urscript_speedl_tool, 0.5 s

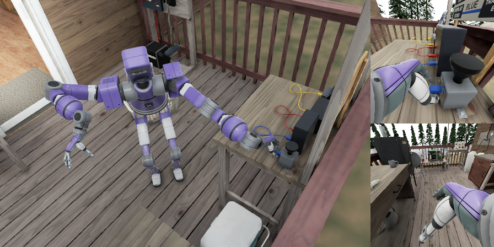R -635 1102 844, 30 82 -49, -85 0 -53, 96, tips 15 -12 123, 21 106 124, 4 106 125, -13 107 122. L 368 1204 910, 53 81 -25, -45 1 -90, 20, tips 14 -22 124, 15 -72 126, 7 -43 72, -10 -41 63. Base. Camera 1256, -7 72 69, 100 10 0

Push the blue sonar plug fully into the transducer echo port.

speedl(in_tool([0.000, 0.000, 0.000, 0.00, 0.00, 0.00]), a=5) # right
rq_move(0) # right
set_thumb([0.000, 0.000, 0.000]) # right
set_index([0.000, 0.000, 0.000]) # right
set_middle([0.000, 0.000, 0.000]) # right
set_ring([0.000, 0.000, 0.000]) # right
speedl(in_tool([0.002, -0.001, -0.014, 0.00, 0.00, 0.00]), a=5) # left
rq_move(201) # left
set_thumb([0.000, 0.000, 0.000]) # left
set_index([0.000, 0.000, 0.000]) # left
set_middle([0.000, 0.000, 0.000]) # left
set_ring([0.000, 0.001, 0.002]) # left
set_base([0.000, 0.000, 0.000])
